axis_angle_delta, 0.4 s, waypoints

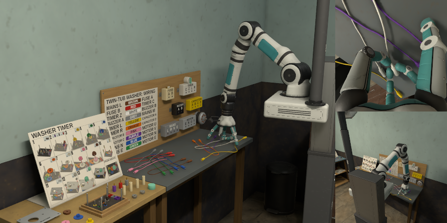R 459 -133 11, 2 7 -100, -23 -97 -7, 16, tips 0 -13 129, 95 -31 142, 12 12 131, -12 12 131, -97 -31 141. Base. Camera -255 2130 721, 42 -88 -22, -90 -43 0

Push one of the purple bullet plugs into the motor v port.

position: 0.0 -0.1 3.5; rotation: -0.88 0.44 0.19 0.1; gripper: 1.9; thumb: 0.0 -0.4 0.3; index: 1.8 -0.6 -1.3; middle: -0.3 0.2 0.2; ring: 0.4 0.3 0.2; little: -1.6 -0.5 -1.3
